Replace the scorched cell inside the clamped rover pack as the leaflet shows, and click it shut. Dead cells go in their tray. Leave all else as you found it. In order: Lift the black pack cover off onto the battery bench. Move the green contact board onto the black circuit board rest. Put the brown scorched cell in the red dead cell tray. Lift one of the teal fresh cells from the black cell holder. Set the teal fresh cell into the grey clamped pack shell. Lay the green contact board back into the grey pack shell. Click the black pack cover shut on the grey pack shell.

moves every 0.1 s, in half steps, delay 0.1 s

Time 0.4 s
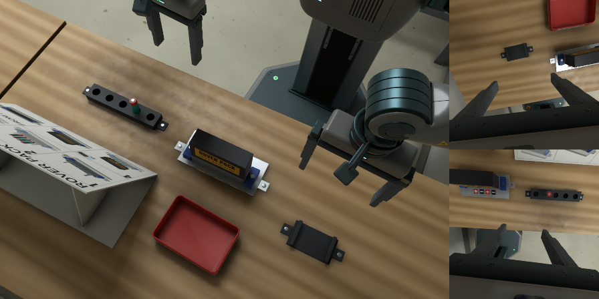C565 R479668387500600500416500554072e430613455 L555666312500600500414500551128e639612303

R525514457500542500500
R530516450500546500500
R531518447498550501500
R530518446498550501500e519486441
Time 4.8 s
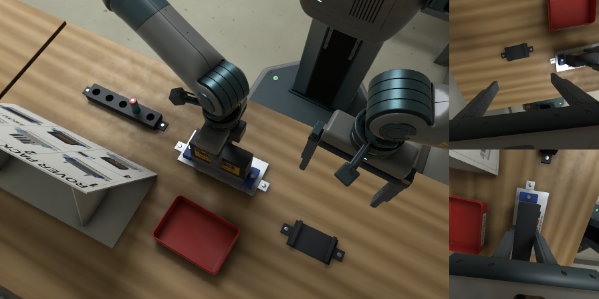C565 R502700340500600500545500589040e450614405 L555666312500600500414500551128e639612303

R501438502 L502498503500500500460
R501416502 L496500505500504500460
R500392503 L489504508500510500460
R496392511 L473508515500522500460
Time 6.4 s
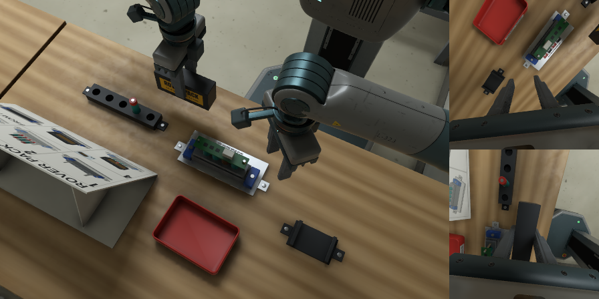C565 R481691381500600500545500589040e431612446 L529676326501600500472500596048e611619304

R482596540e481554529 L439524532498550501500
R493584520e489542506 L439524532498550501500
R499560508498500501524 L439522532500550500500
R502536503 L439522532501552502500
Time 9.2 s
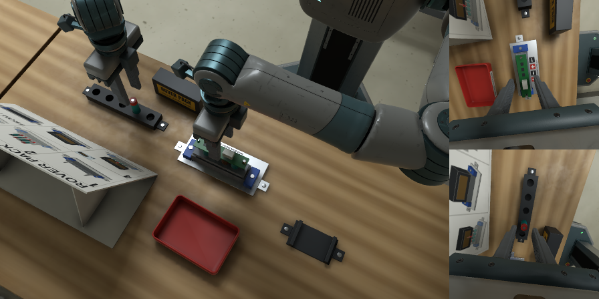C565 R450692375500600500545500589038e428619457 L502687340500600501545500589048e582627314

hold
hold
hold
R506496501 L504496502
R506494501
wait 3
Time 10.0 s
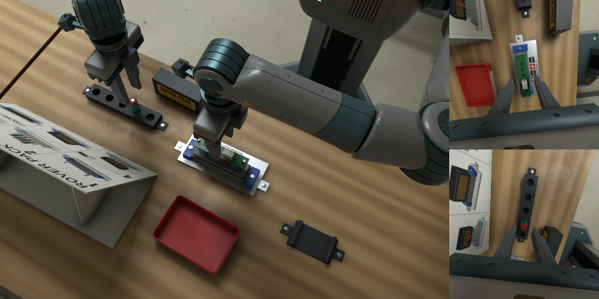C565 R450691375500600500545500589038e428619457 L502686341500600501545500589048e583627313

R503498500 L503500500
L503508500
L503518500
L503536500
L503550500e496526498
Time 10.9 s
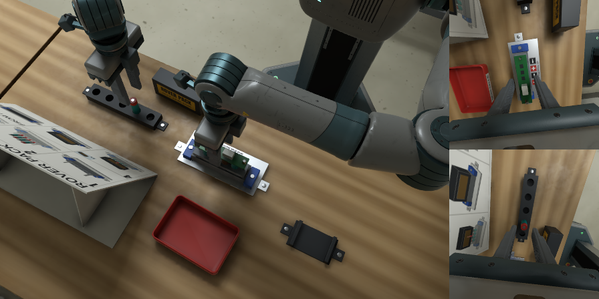C565 R450692375500600500545500589038e428619457 L502695340500600501545499589048e583632313

hold
L503500500500502500460
L503498500500502500460
L503498500500500500470
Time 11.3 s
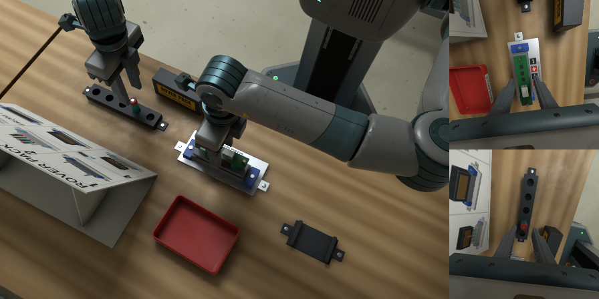C565 R450691375500600500545500589038e428619457 L502697340500600500545500589030e583632313

hold
L501496502
L501484502
L503468500
L509448496
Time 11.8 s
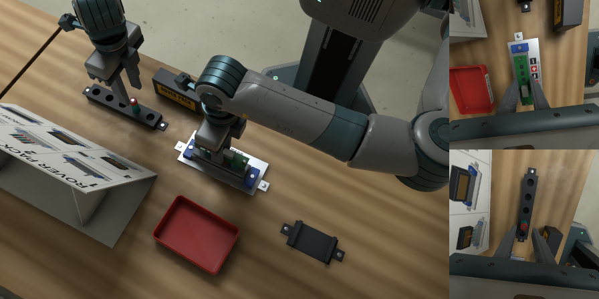C565 R450691375500600500545500589038e428619457 L502696340500600500545500589027e583632313

L518436487
L541448468
L564472448
L588496427e592502459
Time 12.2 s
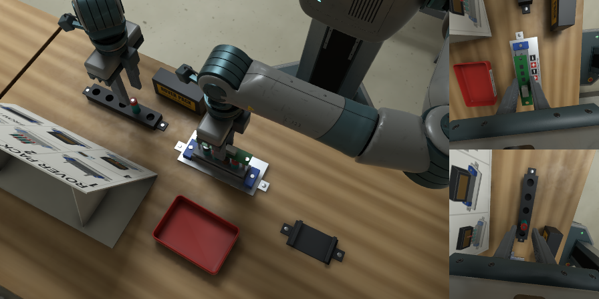C565 R450691375500600500545500589038e428619457 L504688338500600500545500589027e585628312

L605508413
L613516407
L616518404
L616520404
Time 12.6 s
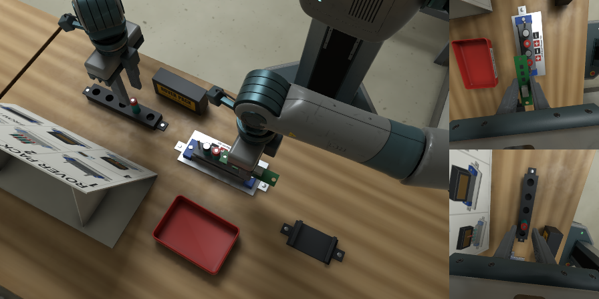C565 R450691375500600500545500589038e428619457 L519688325499600500545500589027e601629305

L616520404e617520476
L616520404e619518482
L613526404e610518488
L601542415
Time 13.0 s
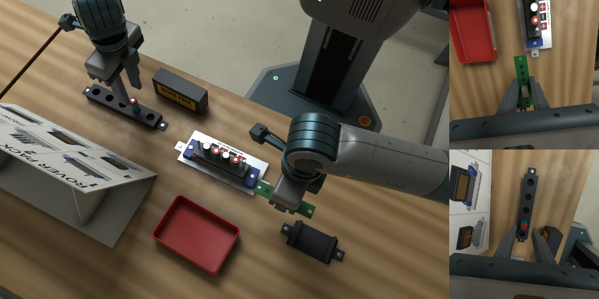C565 R450692375500600500545500589038e428619457 L536692310499600500545500589027e621632300

L585562430
L558584454
L534592472
L517580490
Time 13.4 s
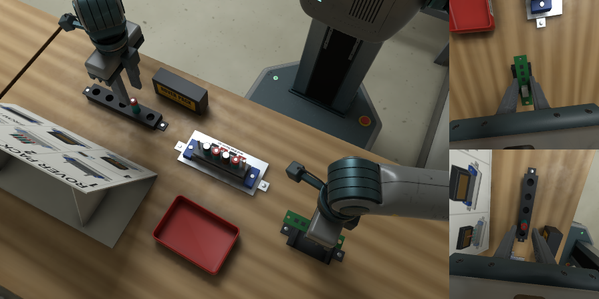C565 R450691375500600500545500589038e428619458 L550701297500600500545500589027e635637299

L508556497500500500521
L504530499
L503514500
hold
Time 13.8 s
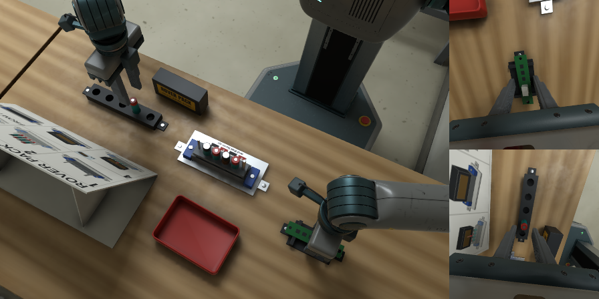C565 R450691375500600500545500589038e428619457 L552712296500600500545500589048e637644299

L501498502
L501482502
L500462503
L493438508500500503500
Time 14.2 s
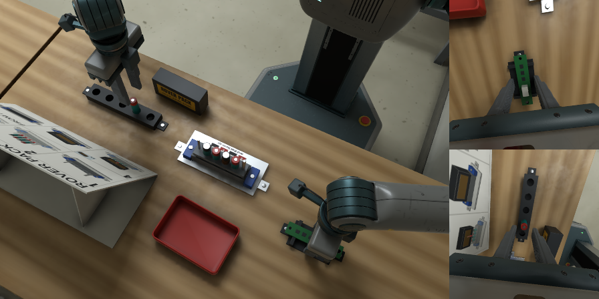C565 R450691375500600500545500589038e428619457 L552712295500600501545500589048e637644299

L481424519502500506490e486460501
L457428539504500512500
L432442563509500518500
L409458582513500525500
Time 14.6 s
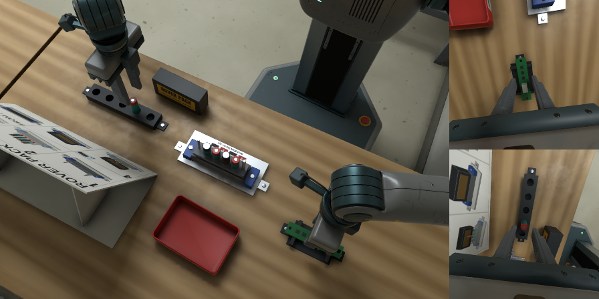C565 R450691375500600500545500589038e428619457 L549702298497600501545500589038e636639299

L396466594514500529500
L390468601515500531500
L387468603517500533500e447514502
L387468603517500533500
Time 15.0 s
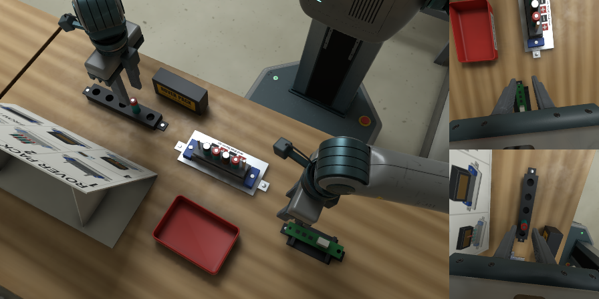C565 R450691375500600500545500589038e428619457 L534696312483598508545500589038e629639299

L387468603517500533500
L389468602517502533500
L396470594515502531500
L415474577512500526500
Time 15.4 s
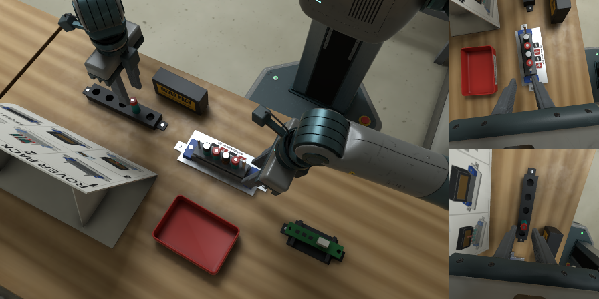C565 R450691375500600500545500589038e428619457 L516691328467593517545500589038e620642300

L438480558510500520500
L465486536
hold
hold
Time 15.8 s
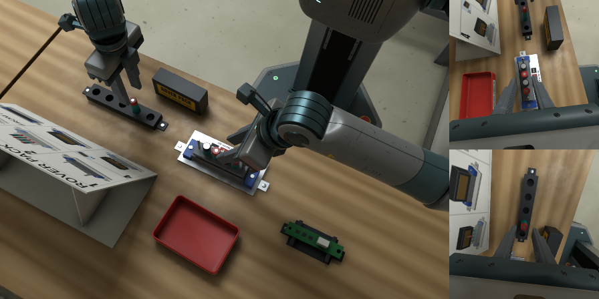C565 R450691375500600500545500589038e428619457 L504688339457587522545500589038e614645301

L500498503
hold
hold
L503510500
L503522500
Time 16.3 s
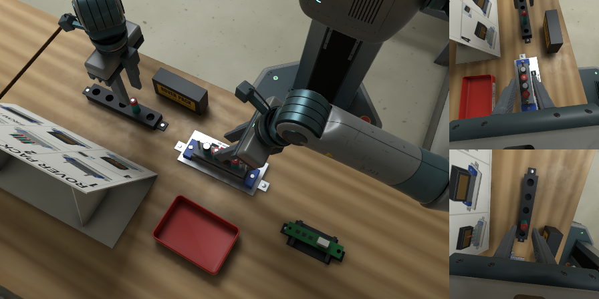C565 R450691375500600500545500589038e428619457 L503687340456587523545500589038e613645301

L503544500e503522500
L503558500
L503556500
L503546500
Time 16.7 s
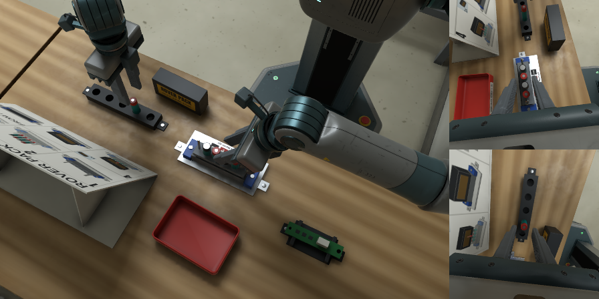C565 R450691375500600500545500589038e428619457 L503693340456587523545500589038e614648301

L503526500
hold
L503504500
L503500500500500500462
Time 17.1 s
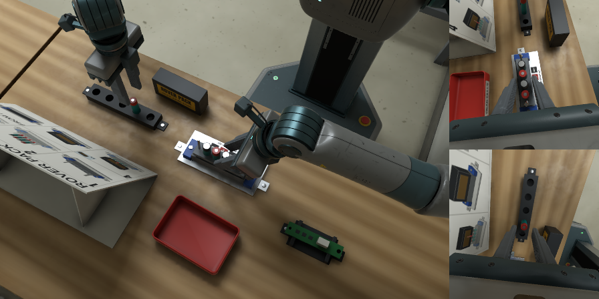C565 R450692375500600500545500589038e428619457 L503699340456587523545500589038e614652301

hold
hold
hold
L503494500
L503480500
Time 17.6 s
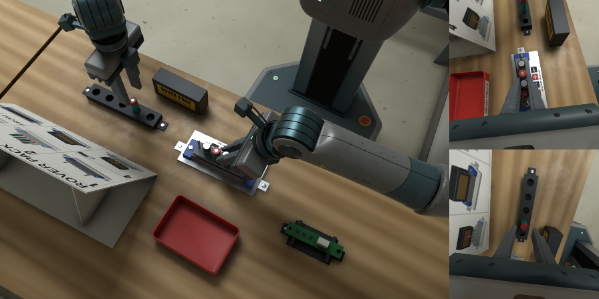C565 R450691375500600500545500589038e428619457 L503699340456587523545500589017e614652301

L503460500
L503424500
L503396500
L501388494495504496500
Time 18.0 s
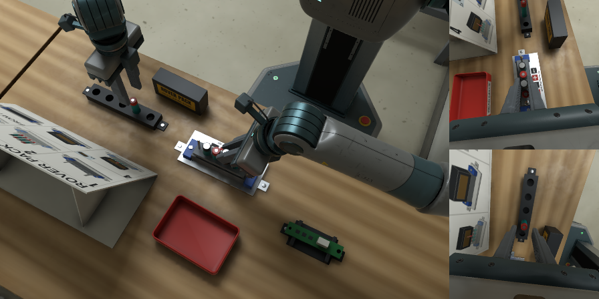C565 R450692375500600500545500589038e428619457 L503694340456587523545500589017e614649301

L499402488490510493500
L495436479482518489500
L492468469475524483500e447440516
L490496460470528480500
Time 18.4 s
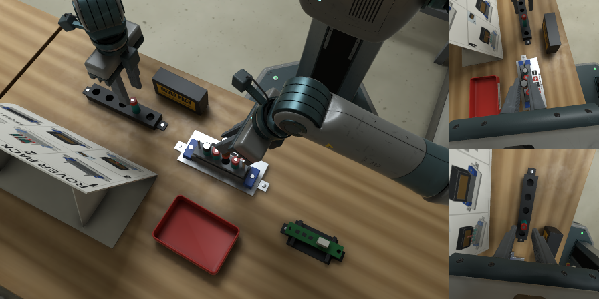C565 R450691375500600500545500589038e428619457 L503679338459589521549502587017e610638302

L491512457467530479500
L490520456467530479500
L490522456465530479500
L490522453465530479500
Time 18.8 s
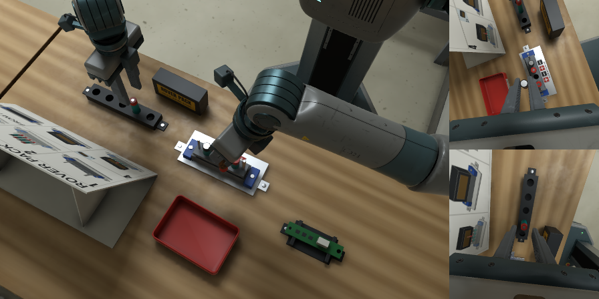C565 R450692375500600500545500589038e428619457 L501680331472595511564510577017e601631305

L490522453465530479500
L488520454466530478500
L488522454466530478500
L488520454466530478500
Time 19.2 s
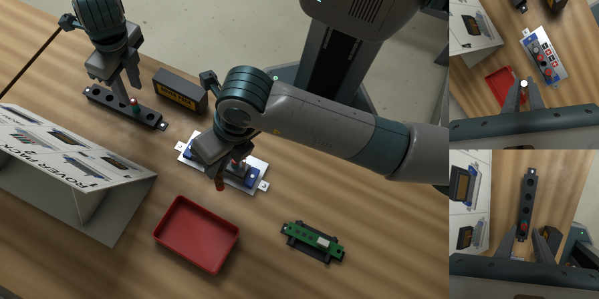C565 R450691375500600500545500589038e428619457 L498684324484599496577515562017e592627309

L488520454467532479500
L488518454467532479500
L487518452466532478500
L486518453465530479500
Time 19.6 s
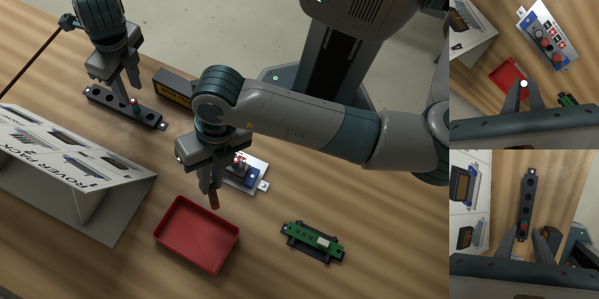C565 R450691375500600500545500589038e428619457 L496687316494598480588514545017e584625313

L486518453465530479500
L486516453466530481500e454492529
L486516453467532479500
L484516455467530479500
